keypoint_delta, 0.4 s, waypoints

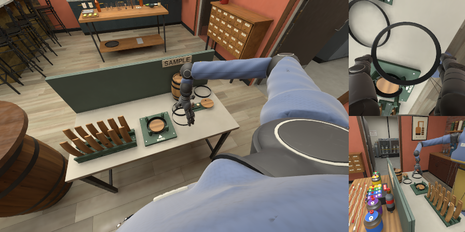R 69 763 611, 0 100 -1, 54 0 -84, 152, tips 0 -98 173, 15 92 177, -15 93 176. Base. Camera 890, 0 79 62, 100 0 0

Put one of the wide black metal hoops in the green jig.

R402490487517500509482500490t500527509i500471508m500486505 B500500500
